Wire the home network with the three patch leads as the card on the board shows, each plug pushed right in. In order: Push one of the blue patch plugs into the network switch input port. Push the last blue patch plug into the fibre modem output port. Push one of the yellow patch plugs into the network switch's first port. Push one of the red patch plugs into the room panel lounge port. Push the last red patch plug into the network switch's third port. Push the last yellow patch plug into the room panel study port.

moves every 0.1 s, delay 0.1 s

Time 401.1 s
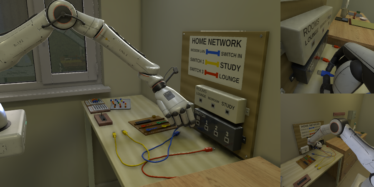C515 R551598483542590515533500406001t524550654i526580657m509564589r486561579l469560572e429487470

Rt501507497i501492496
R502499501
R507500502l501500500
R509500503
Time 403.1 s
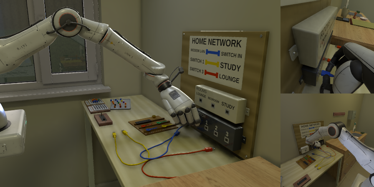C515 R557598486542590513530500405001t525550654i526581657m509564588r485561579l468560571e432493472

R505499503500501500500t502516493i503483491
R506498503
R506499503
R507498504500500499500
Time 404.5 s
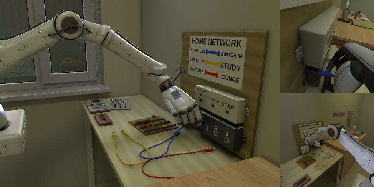C515 R559598487543589514531500405001t522551654i526581657m509564588r485561579l468560571e433495472

R499499500500499501500
hold
hold
Rt503512494i503487493
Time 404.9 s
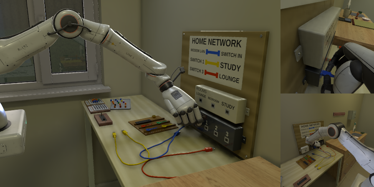C515 R559598487542590514532500405001t522550654i526581657m509564588r485561579l468560571e433495472

R499498501t501504498i501495498
R499497500t500499500i500501500l500500501
R498496500t500498500i499501500l500500501
R493492498t500498500i499501500l501500500
R488487497500499500500t500498500i500501499l501500500
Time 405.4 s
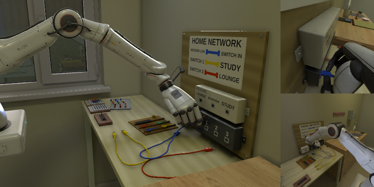C515 R559597487542590514533500405004t522549654i525583658m509564588r485561579l468560572e433494472

R483485499500496500500t500495500i499506499m500499503r500499502l501499501
R478487502499492500500t501493500i499508499m500498509l501497506
R474490506500488499500t501496500m500497510r501497508l501498505
R472494510500485499500t502498501m499499510r500498505l501498508
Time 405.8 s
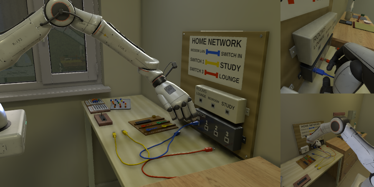C515 R551592488541589517541499409012t523543654i525590657m509562595r485560581l469558575e427485470

R473499512500483500500m499500507r500498509l501500505
R475504513501483500500t501500500m500500503l500500504
R478509512501485501500m500500503r500499506l501500502
R482514510501487501500r500500503l501500502
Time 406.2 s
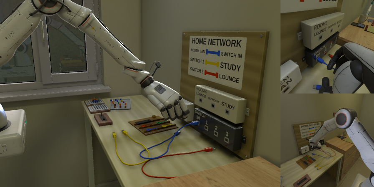C515 R539592494537589527562499421013t524542655i524592657m509561603r486557591l469557582e419475467

R489520506501490501500l501499501
R493526501501494501500l500499501
R499528496
R504526492l501499501
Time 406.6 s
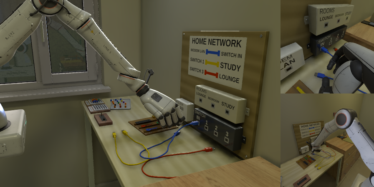C515 R535602496532589532571500430013t524542654i524592657m509561605r486557594l469556584e419475466

R508517489
R509507488
R506501491
hold
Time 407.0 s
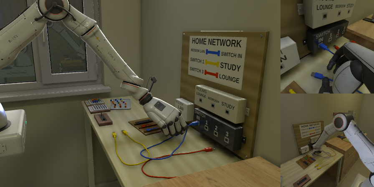C515 R539609492532589532571500430013t524542654i524591657m509561605r486557594l470555584e424480466

hold
hold
R504502504500502500500
R508504508500504500500
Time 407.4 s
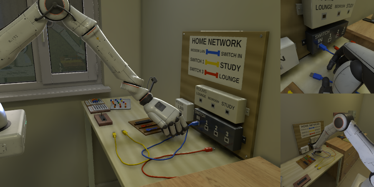C515 R539609492532589532571500430013t524542654i524591657m509561605r486557594l470555584e425480466

R509505510501504500500
R507505508501504499500
R505507506
R504509505499501500500i500499499
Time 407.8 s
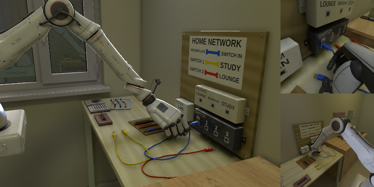C515 R543612495535589530566500425013t524542654i524592657m509561605r486557594l470555584e427484469

R502510503
R501510501i500499500
R500507500
hold
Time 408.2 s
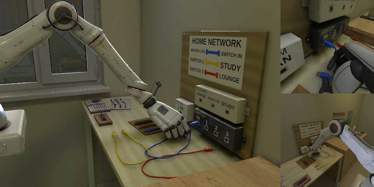C515 R544615497535589529565499424013t524542654i524591656m509561605r486557594l470555584e429488471

hold
hold
Rt500503500i501496500
Rt500504500i501495500
Rt500504500
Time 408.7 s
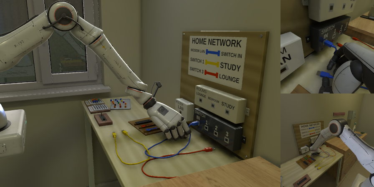C515 R544615497535589529565499424011t525544654i525590656m509561605r486557594l470555584e429488471

Rt500503500i500495500
Ri500495500
Rt499502500i500495500
R499500500t500503500i501495500
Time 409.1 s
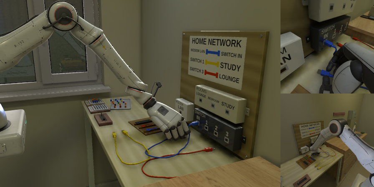C515 R544615497535589529565499424005t525547654i525585657m509561605r486557594l470555584e429488471

Rt500503500i501495500
Rt500504500i501495500
Rt500502499i500496498r500500499
Rt500507497i501492496m500500496r500500496l500501497
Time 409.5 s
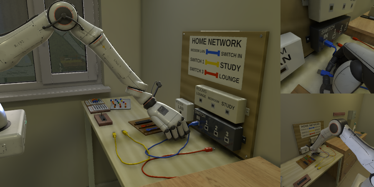C515 R544615497535589529565499424001t524549655i526582658m509561605r486557594l470555584e429488471

Rt501511495i502489494m500500495l501501496
Rm500500495r500500496l501501496
Rm500500495r500500496l501501496
Rm500500496r500500496
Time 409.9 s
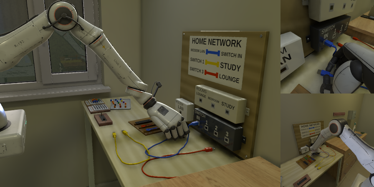C515 R544615497535589529565499424000t524550654i526581657m509562599r486557589l470556580e429488471

Ri502489495m500500496r500501496l500501497
Rm500500496r500501496l500501497
R500498499t502513494i503486493m500500496r500501496l500501497
R500492499t502517493i503483491m500501496r500501496l500501497
